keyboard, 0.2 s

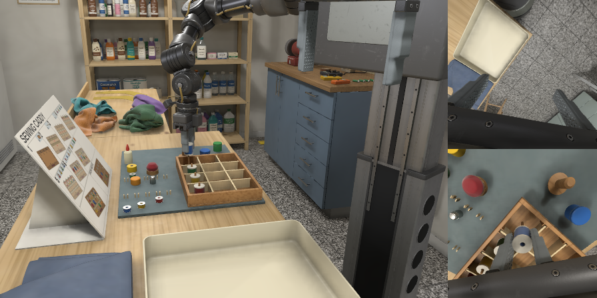R -113 414 1175, 0 100 0, 39 0 92, 28. L 144 59 457, 0 100 0, 60 0 -80, 110. Base. Camera 505, 0 34 94, 100 -1 0

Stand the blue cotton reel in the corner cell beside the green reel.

R> a1 f4 x28
